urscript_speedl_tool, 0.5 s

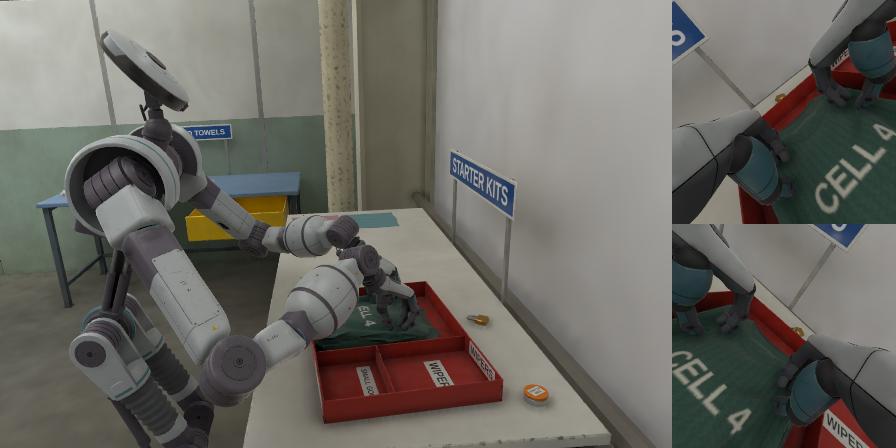R 144 682 1219, 1 100 -1, 93 -1 36, 16, tips 22 42 152, 30 77 154, 6 78 153. L 119 685 1396, 2 100 0, -99 2 11, 26, tips 21 -34 153, 29 -81 155, 6 -81 155. Base. Camera 1539, -1 29 96, 100 4 0

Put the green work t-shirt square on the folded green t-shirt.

speedl(in_tool([-0.004, 0.015, 0.000, 0.00, 0.00, 0.00]), a=5) # right
rq_move(214) # right
set_thumb([0.000, -0.002, 0.001]) # right
set_index([0.000, 0.000, 0.000]) # right
set_middle([0.000, -0.003, 0.002]) # right
speedl(in_tool([-0.003, -0.012, 0.001, 0.00, 0.00, 0.00]), a=5) # left
rq_move(200) # left
set_thumb([0.001, -0.002, 0.000]) # left
set_index([0.000, 0.000, 0.000]) # left
set_middle([0.002, 0.002, -0.001]) # left
set_base([0.000, 0.000, 0.000])
